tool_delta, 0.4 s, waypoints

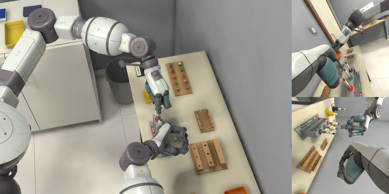R 112 1239 696, 89 46 1, 2 -5 100, 0, tips 24 49 132, 28 66 135, 9 55 85. L 9 1261 860, 8 94 -33, -50 33 80, 0, tips 29 -54 100, 26 -59 153, 8 -54 93. Base. Camera 2241, -3 81 59, 100 3 0

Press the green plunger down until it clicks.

R501500501500500500501t501501500i500498499m500500500 L503490519500498500500t500499500i500500500m500500500 B500500500
